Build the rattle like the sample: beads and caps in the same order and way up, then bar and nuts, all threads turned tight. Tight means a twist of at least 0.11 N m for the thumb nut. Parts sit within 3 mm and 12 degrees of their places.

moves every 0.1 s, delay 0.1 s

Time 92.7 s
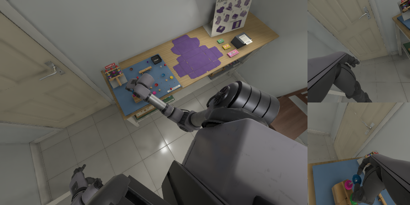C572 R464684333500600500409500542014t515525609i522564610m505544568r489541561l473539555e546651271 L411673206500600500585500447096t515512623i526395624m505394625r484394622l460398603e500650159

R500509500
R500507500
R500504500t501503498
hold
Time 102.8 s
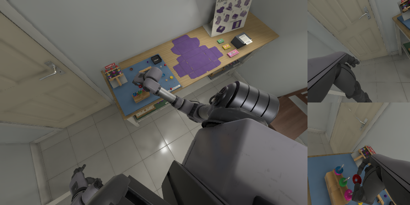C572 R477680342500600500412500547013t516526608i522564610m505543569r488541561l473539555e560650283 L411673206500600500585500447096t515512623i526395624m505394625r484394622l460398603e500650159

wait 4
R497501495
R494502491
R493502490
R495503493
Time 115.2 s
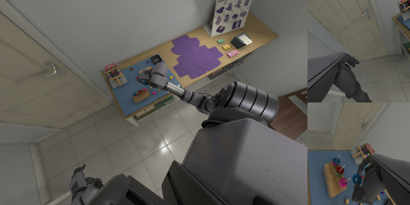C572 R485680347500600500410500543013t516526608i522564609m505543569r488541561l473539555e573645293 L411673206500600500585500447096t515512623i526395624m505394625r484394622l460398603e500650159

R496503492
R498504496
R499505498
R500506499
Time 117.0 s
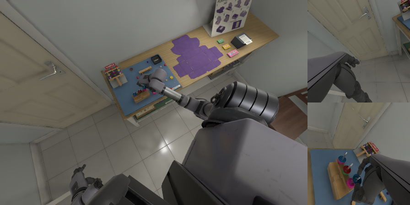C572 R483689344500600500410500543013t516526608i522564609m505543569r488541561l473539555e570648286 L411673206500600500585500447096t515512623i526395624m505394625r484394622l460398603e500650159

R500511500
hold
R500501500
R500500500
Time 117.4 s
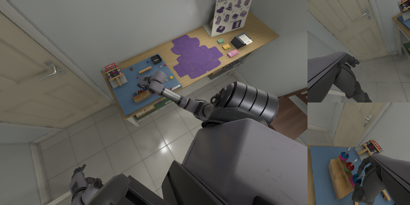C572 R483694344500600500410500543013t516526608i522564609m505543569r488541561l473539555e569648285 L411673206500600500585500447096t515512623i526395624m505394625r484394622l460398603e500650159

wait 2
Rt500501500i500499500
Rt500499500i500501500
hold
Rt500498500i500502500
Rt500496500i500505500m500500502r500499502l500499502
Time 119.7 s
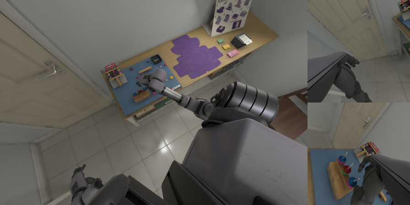C572 R483686344500600500410500543022t515520608i523572609m505543574r489540566l473538559e570648287 L411673206500600500585500447096t515512623i526395624m505394625r484394622l460398603e500650159

R500480501
R500490500
hold
hold
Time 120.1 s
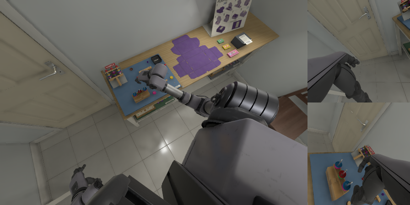C572 R483677344500600500410500543022t515520608i523572609m505543574r489540566l473538559e571647290 L411673206500600500585500447096t515512623i526395624m505394625r484394622l460398603e500650159

R500500500
B501500500
B509499500
B524499500
B539498500
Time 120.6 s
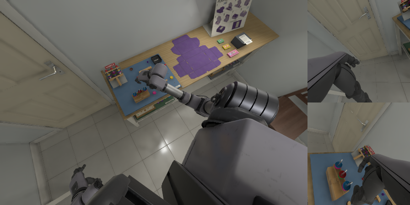C572 R483677344500600500410501543022t515520608i523572609m505543574r489540566l473538559e570647291 L411673206500600500585500447096t515512623i526395624m505394625r484394622l460398603e500650159

B549497500
B553496499
B552497499
B543497500
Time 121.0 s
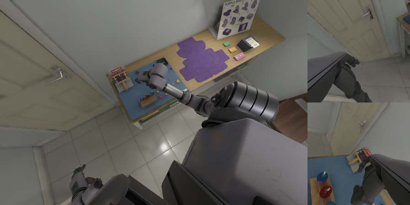C571 R479677350500600500409500542022t515520608i523572609m505543574r489540566l473538559e567647297 L409673211500600500585500448096t515512623i526395624m505394625r484394622l460398603e498650165

B528498500
hold
hold
hold
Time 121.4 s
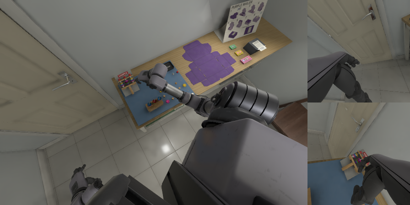C571 R483677346500600500408500540022t515520608i523572609m505543574r489540566l473538559e572647294 L414673206500600500586500449096t515512623i526395624m505394625r484394622l460398603e505650161

hold
hold
hold
hold
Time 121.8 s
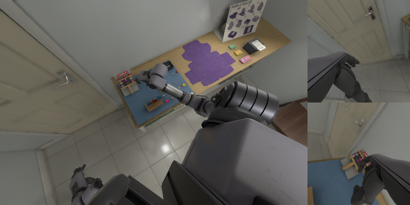C571 R478675345500600500409500541022t515520608i523572609m505543574r489540566l473538559e566645293 L408671206500600500586500448096t515512623i526395624m505394625r484394622l460398603e498648160

R505503504
R512507510500501500500
R523512518500505500500
R530516523500511501500
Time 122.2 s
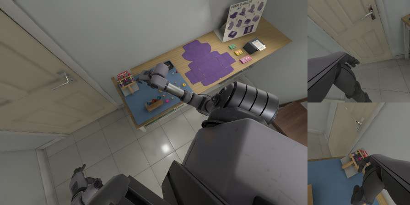C571 R485679347500600500409500541022t515520608i523572609m505543574r489540566l473538559e575646296 L415673206500600500586500449096t515512623i526395624m505394625r484394622l460398603e505650161

R537520528500520500500
R539521530500527500500
R539521531501530500500
R540522531501531500500
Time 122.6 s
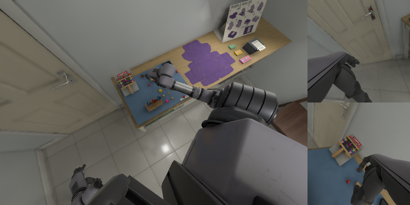C571 R495684358500600499424500564022t515520608i523572609m505543574r489540566l473538559e584637300 L408671206500600500586500448096t515512623i526395624m505394625r484394622l460398603e498648160

R539522531501530500500
R539522531501530500500
R540522531500531500500
R541523531500531499500
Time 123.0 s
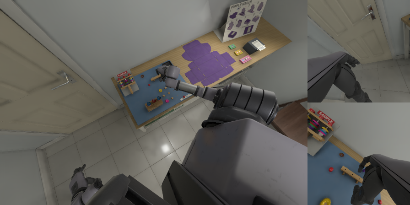C571 R517696372499600500458500591022t515520608i523572609m505543574r489540566l473538559e594635304 L415673206500600500586500449096t515512623i526395624m505394625r484394622l460398603e505650161

R539522531501530499500
R538522530501530499500
R536520529500529500500
R533518526500525500500
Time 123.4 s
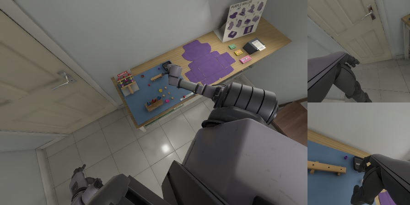C571 R536706387500600500507500600022t515520608i523572609m505543574r489540566l473538559e590635308 L415673206500600500586500449096t515512623i526395624m505394625r484394622l460398603e505650161

R525514520501516499500
R515508512501507499500
R509506507
R506503504
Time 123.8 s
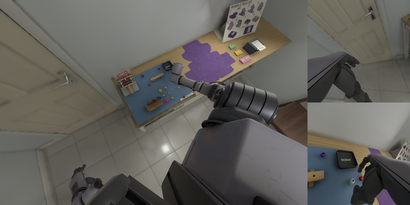C571 R541709394500600500527500596022t515520608i523572609m505543574r489540566l473538559e583633309 L408671206500600500586500448096t515512623i526395624m505394625r484394622l460398603e498648160

hold
R501501500
hold
hold
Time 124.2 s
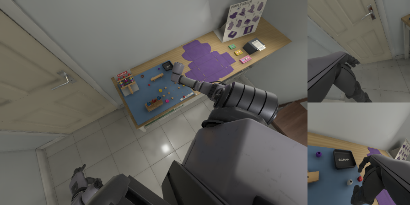C571 R546712396500600500527500596022t515520608i523572609m505543574r489540566l473538559e587635311 L415673206500600500586500449096t515512623i526395624m505394625r484394622l460398603e505650161

hold
R498506500t500502500i500498500
R496513500t500505500i499495500
R495517500t500503499i500498499m500500499r500500499
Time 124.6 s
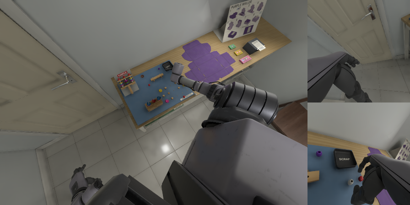C571 R542712395500600500528500596021t515521608i523571609m505543574r489540566l473538559e581634309 L408671206500600500586500448096t515512623i526395624m505394625r484394622l460398603e498648160

R496517500t500499500i500499500m500501500r500500501
R499514500t500501500i500499500
R500511500t501500500i500497500r500500499
R500507501t500500501i500499500r500499500
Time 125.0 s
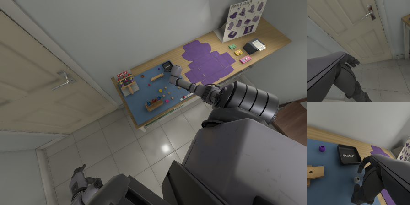C571 R545721396500600500527500596017t516524608i523568609m505544574r489540566l473538559e579639309 L415673206500600500586500449096t515512623i526395624m505394625r484394622l460398603e505650161

Rt500499500
R500502500t500502500i500498500m500500499r500500499l500500499
Rt500501500i500500501m500499500r500501500l500500501
R500500500t500502500i500499500l500500501
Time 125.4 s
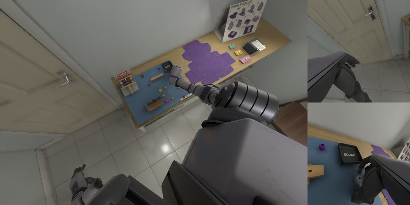C571 R545722396500600500527500596016t516524608i523567609m505544573r489540565l473538559e578640309 L415673206500600500586500449096t515512623i526395624m505394625r484394622l460398603e505650161

Ri500501500m500500501r500500501l500500501
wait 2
Rt500502500i500496500
Rt500504500i500495500
hold
Rt500503500i500495500
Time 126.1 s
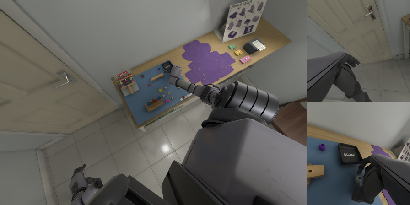C571 R545722396500600500527500596012t516527609i522564609m505544574r489540566l473538560e578640309 L415673206500600500586500449096t515512623i526395624m505394625r484394622l460398603e505650161

Rt500502500i500495500
Ri500495500
Rt500503500i500495500
Rt500500499i500499499
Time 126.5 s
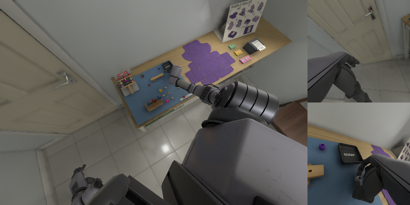C571 R545722396500600500527500596006t516530609i522559610m505544574r489540566l473538560e578640309 L415673206500600500586500449096t515512623i526395624m505394625r484394622l460398603e505650161

Rt500502498i500498498m500500498r500500498l500500498
Rm500500497r500500497
R500499500t500504499i500497499m500500497l500500497
R500496500m500500497r500500497
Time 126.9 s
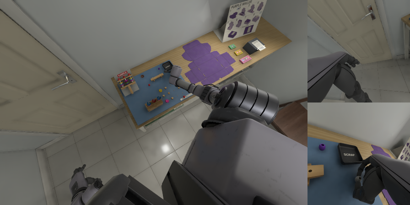C571 R545722396500600500527500596005t516530608i522558609m505544573r489540564l473538558e578640309 L415673206500600500586500449096t515512623i526395624m505394625r484394622l460398603e505650161

R500492499m500500497r500500497l500500498
R500488499i500496499m500500497l500500498
R496482494t501503499m500500497r500501498l500500498
R490475486
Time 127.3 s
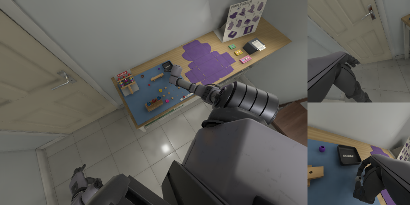C571 R545718396500600500527500596004t515531608i522557609m505544569r489540561l473538555e583638309 L415673206500600500586500449096t515512623i526395624m505394625r484394622l460398603e505650161

R484473476499494500500
R479472468499485500500m500500499r500501499l500501499
R476473464500478500500
R474474462500475500500
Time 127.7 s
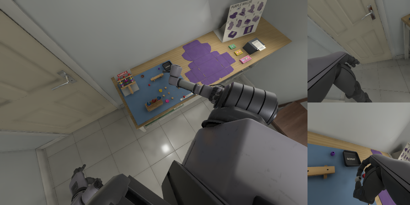C571 R538707386500600500517500599004t515531608i522557610m505544567r488541560l473538554e591636306 L415673206500600500586500449096t515512623i526395624m505394625r484394622l460398603e505650161

R473477461499475500500
R472478460499474500500
R472479459499474500500
R472480460499475500500
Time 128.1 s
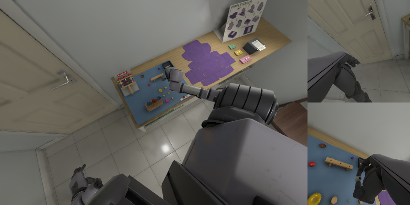C571 R526696368501600500476500597004t515531608i522557610m505544566r488542559l473539554e600634298 L415673206500600500586500449096t515512623i526395624m505394625r484394622l460398603e505650161

R471481459499475501500
R472484459500475501500
R471484458500474501500
R470485458499474500500
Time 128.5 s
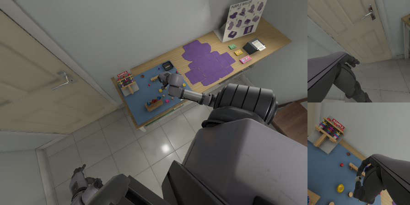C571 R516689352500600501447500585004t515531608i522557610m505544566r488542559l473539554e601636292 L415673206500600500586500449096t515512623i526395624m505394625r484394622l460398603e505650161

R470486459499475500500
R470488458499475500500
R472491459499477500500
R473493462499479501500
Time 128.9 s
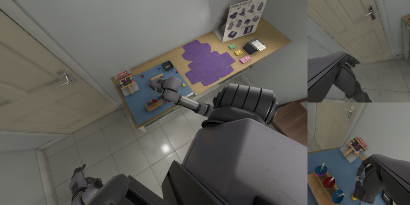C571 R503683334501600500419500559004t515531608i522557610m505544566r488542559l473539554e592643278 L415673206500600500586500449096t515512623i526395624m505394625r484394622l460398603e505650161

R478496470500485501500
R485498479500492500500
R491499487
R494500492499500500500
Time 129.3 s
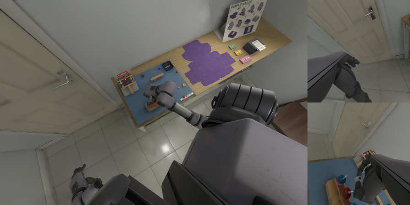C571 R494681321500600501408500540004t515531608i522557610m505544566r488542559l473539554e579648263 L415673206500600500586500449096t515512623i526395624m505394625r484394622l460398603e505650161

R497500496
hold
R500500500
hold
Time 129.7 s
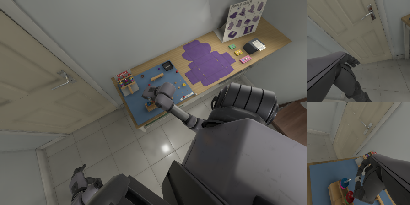C571 R493680319500600500408500540004t515531608i522557610m505544566r488542559l473539554e576648260 L415673206500600500586500449096t515512623i526395624m505394625r484394622l460398603e505650161

hold
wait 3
R498501496
R497501492
R496502491
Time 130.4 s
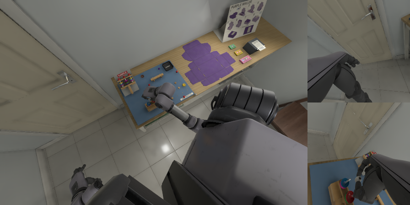C571 R492681317500600500408500540004t515531608i522557610m505544566r488542559l473539554e574648257 L415674206500600500586500449096t515512623i526395624m505394625r484394622l460398603e505650161

R497503493
R499504496
R500505498
R500506499
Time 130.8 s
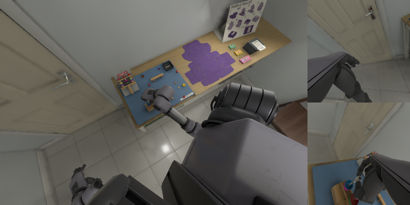C571 R491682315500600500408500540004t515531608i522557610m505544566r488542559l473539554e572648253 L415673206500600500586500449096t515512623i526395624m505394625r484394622l460398603e505650161

R500507500
R500508500
R500509500
R500508500
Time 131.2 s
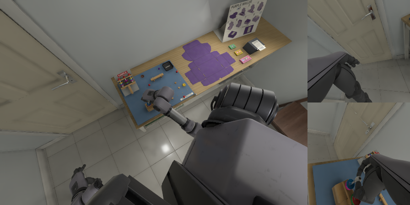C571 R491685315500600500408500540004t515531608i522557610m505544566r488542559l473539554e573648253 L415673206500600500586500449096t515512623i526395624m505394625r484394622l460398603e505650161

R500506500
R500503500
R500502500
hold
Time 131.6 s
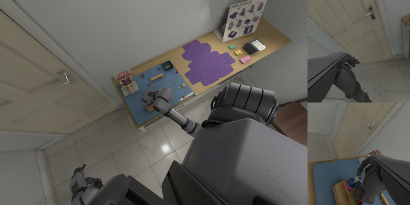C571 R491687315500600500408500540004t515531608i522557610m505544566r488542559l473539554e573648253 L415673206500600500586500449096t515512623i526395624m505394625r484394622l460398603e505650161

hold
hold
R500508500
R500516500
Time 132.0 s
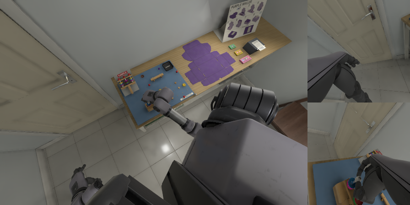C571 R491688315500600500408500540004t515531608i522557610m505544566r488542559l473539554e573648253 L415673206500600500586500449096t515512623i526395624m505394625r484394622l460398603e505650161

R501516500
R500511500
R500506500
hold
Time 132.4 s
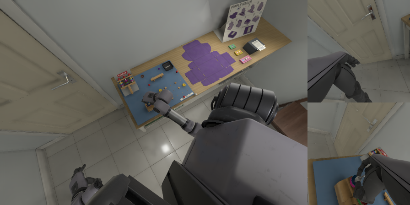C571 R491694315500600500408500540004t515531608i522557610m505544566r488542559l473539554e574648253 L415673206500600500586500449096t515512623i526395624m505394625r484394622l460398603e505650161

hold
Rt501502500i500498499
Rt499500500i500499500
Rt500499500i500501500
